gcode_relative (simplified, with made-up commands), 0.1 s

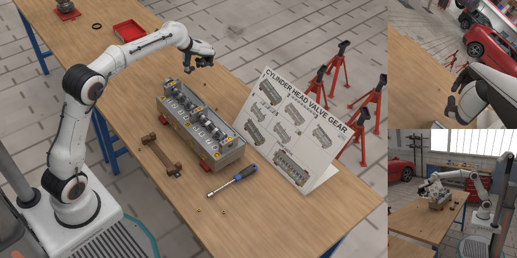R 770 139 145, 0 -1 -100, 100 4 0, 4, tips 25 47 153, 26 83 155, 9 62 104, -14 57 93, -30 56 84. Base. Camera -43 -783 1178, 43 49 -76, 75 -66 0

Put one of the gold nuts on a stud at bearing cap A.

G91 G1 X6.6 Y0.8 Z-8.7 A0.0 B0.0 C0.2 S7.0
M100 (thumb) 0.2 2.7 0.0
M100 (ring) 0.0 0.2 1.3
